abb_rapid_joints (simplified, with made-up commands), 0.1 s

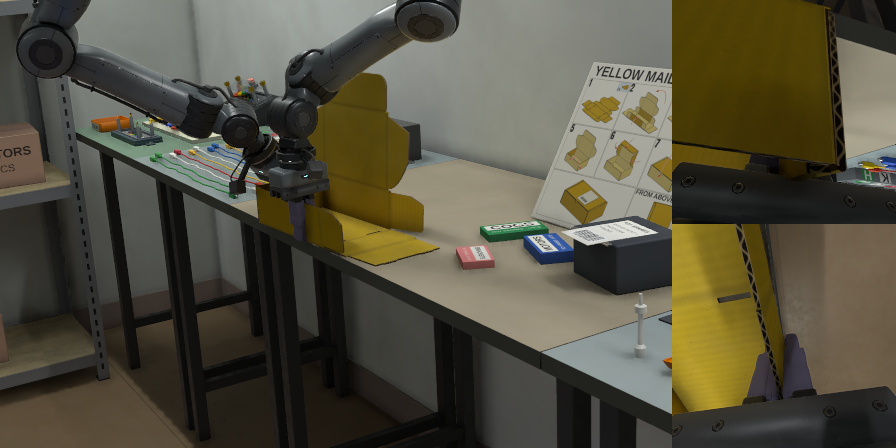R joints 44 -9 -110 70 -62 -40 91, 217 103 835, 2 0 -100, -97 24 -2, 7. L joints -23 33 -26 101 2 -32 29, 349 240 847, 57 -13 -81, 22 97 0, 14. Torso joints 631. Base. Camera -969 -1135 1327, 69 67 -27, 68 -73 -7
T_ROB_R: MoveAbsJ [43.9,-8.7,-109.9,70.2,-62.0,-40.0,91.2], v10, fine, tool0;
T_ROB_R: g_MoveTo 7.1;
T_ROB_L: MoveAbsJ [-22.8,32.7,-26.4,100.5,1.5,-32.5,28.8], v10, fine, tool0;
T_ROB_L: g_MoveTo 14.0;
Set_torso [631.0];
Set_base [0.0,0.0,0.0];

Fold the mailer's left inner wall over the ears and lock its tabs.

T_ROB_R: MoveAbsJ [43.9,-8.7,-110.0,70.3,-62.0,-39.5,90.5], v20, fine, tool0;
T_ROB_R: g_MoveTo 30.1;
T_ROB_L: MoveAbsJ [-22.7,31.8,-27.3,97.8,3.5,-28.6,27.5], v150, fine, tool0;
T_ROB_L: g_MoveTo 4.0;
Set_torso [629.9];
Set_base [0.0,-0.1,0.0];
